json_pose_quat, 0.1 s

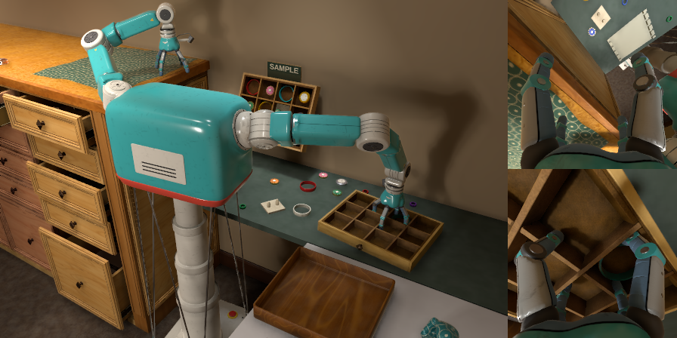R 328 -640 28, 0 1 -100, -26 -97 -1, 101, tips 0 -59 123, 56 0 124, 0 56 124, -58 0 123. L 386 289 461, 0 0 -100, 0 -100 0, 126, tips 0 73 123, 73 0 123, 0 -73 123, -73 0 123. Base. Camera -1083 -797 1021, 78 38 -50, 43 -90 -2
{"right": {"position": [0.328, -0.640, 0.028], "rotation": [0.003, -0.992, 0.129, -0.002], "gripper": 0.101, "thumb": [0.000, -0.059, 0.123], "index": [0.056, 0.000, 0.124], "middle": [0.000, 0.056, 0.124], "ring": [-0.058, 0.000, 0.123]}, "left": {"position": [0.386, 0.289, 0.461], "rotation": [0.000, 1.000, 0.000, -0.001], "gripper": 0.126, "thumb": [0.000, 0.073, 0.123], "index": [0.073, 0.000, 0.123], "middle": [0.000, -0.073, 0.123], "ring": [-0.073, 0.000, 0.123]}, "base": [0.000, 0.000, 0.000]}

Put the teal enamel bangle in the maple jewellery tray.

{"right": {"position": [0.327, -0.640, 0.028], "rotation": [0.004, -0.991, 0.130, -0.002], "index": [0.055, 0.000, 0.123], "ring": [-0.059, 0.000, 0.123]}}
